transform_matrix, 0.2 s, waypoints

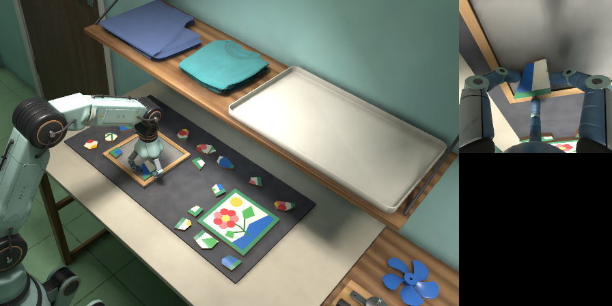R 509 -21 33, 0 1 -100, 75 -67 -1, 52, tips 0 -35 138, 29 17 134, -29 17 134. Base. Camera -189 -897 1178, 57 44 -69, 66 -74 7
matrix: 0.667 0.745 -0.002 0.509 0.745 -0.667 0.010 -0.021 0.007 -0.008 -1.000 0.033; gripper: 0.052; thumb: 0.000 -0.035 0.138; index: 0.029 0.017 0.134; middle: -0.029 0.017 0.134
base: 0.000 0.000 0.000

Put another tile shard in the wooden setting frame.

matrix: 0.667 0.745 -0.001 0.509 0.745 -0.667 0.011 -0.022 0.007 -0.008 -1.000 0.041; gripper: 0.055; thumb: 0.000 -0.034 0.136; index: 0.031 0.018 0.137; middle: -0.031 0.018 0.137
